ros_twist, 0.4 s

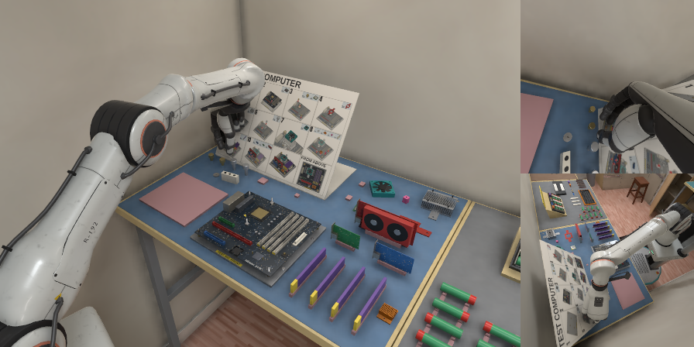R 712 459 66, 1 0 -100, 21 98 0, 22, tips 22 45 176, 34 88 178, 9 88 178, -14 57 94, -30 55 84. Base. Camera 165 -453 667, 49 67 -56, 79 -61 -4

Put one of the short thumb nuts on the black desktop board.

twist: {linear: {x: -0.041, y: 0.012, z: -0.046}, angular: {x: 0.00, y: 0.00, z: 0.00}}
gripper: {position: 0.022}
thumb: {thumb_x: 0.000, thumb_y: 0.000, thumb_z: 0.000}
index: {index_x: 0.000, index_y: 0.000, index_z: 0.000}
middle: {middle_x: 0.000, middle_y: 0.000, middle_z: 0.000}
ring: {ring_x: 0.000, ring_y: 0.000, ring_z: 0.000}
little: {little_x: 0.000, little_y: 0.000, little_z: 0.000}
cmd_vel: {linear: {x: 0.000, y: 0.000}, angular: {z: 0.000}}
